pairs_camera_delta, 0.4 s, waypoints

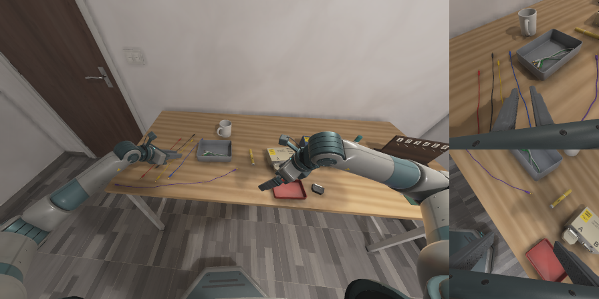R 193 109 600, -22 43 88, 73 -52 44, 128. L -249 26 785, 41 5 91, 82 40 -40, 25. Base. Camera 673, 0 -70 -71

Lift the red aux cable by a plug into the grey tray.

R: position x=+0 y=+0 z=+0 rotation rx=+0.1 ry=+0.1 rz=+0.0 | L: position x=-144 y=+65 z=-52 rotation rx=+0.4 ry=-5.2 rz=-6.1 | base forward=+0 left=+0 turn_left=+0.0
